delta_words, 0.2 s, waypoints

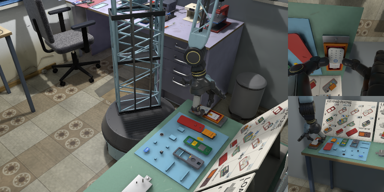R 283 766 893, 27 95 -16, 64 -5 77, 35, tips 0 -31 158, 30 120 161, 0 27 160, -30 114 166. Camera 798, 0 61 79, 100 0 0

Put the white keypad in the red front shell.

R right 1 down 2 near 1 tipnear 1 close 3t500501500i500500500m500498499r500506495
